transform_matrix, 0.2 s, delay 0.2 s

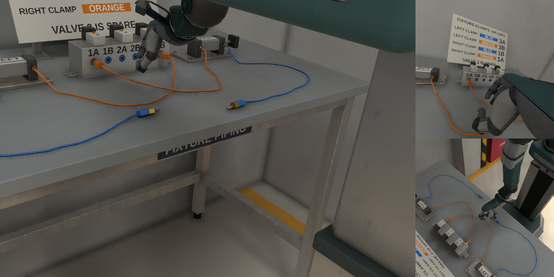R 524 -26 86, 40 30 -86, 80 -57 18, 15, tips 17 26 106, 17 68 107, 7 44 74. Camera -226 462 358, 66 -62 -43, -65 -76 9
matrix: 0.438 0.804 0.402 0.524 0.767 -0.568 0.300 -0.026 0.470 0.177 -0.865 0.086; gripper: 0.015; thumb: 0.017 0.026 0.106; index: 0.017 0.068 0.107; middle: 0.007 0.044 0.074

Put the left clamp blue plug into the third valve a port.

matrix: 0.261 0.838 0.480 0.499 0.914 -0.374 0.156 -0.024 0.310 0.398 -0.863 0.082; thumb: 0.017 0.025 0.106; index: 0.018 0.068 0.107
